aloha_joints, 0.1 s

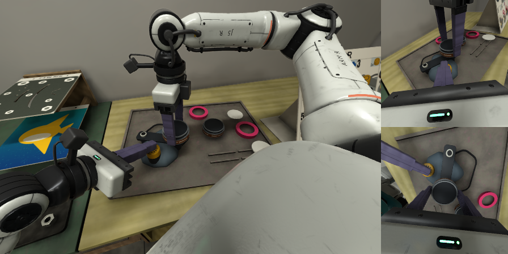R joints 118 57 -104 117 -72 92 -157, 389 -245 103, 0 0 -100, 58 -81 0, 83. L joints 44 15 -54 118 54 -62 0, 397 -159 91, 21 -86 -46, -97 -23 -1, 0. Torso joints 338. Base. Head -44 43. Camera 128 -57 412, 53 -51 -68, -69 -72 0
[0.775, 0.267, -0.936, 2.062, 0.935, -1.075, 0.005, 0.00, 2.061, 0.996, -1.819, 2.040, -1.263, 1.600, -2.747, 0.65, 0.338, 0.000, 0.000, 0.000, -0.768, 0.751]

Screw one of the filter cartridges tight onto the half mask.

[0.779, 0.263, -0.951, 2.042, 0.934, -1.098, 0.007, 0.00, 2.047, 1.000, -1.824, 2.043, -1.276, 1.589, -2.748, 0.57, 0.337, 0.000, 0.000, 0.000, -0.768, 0.752]
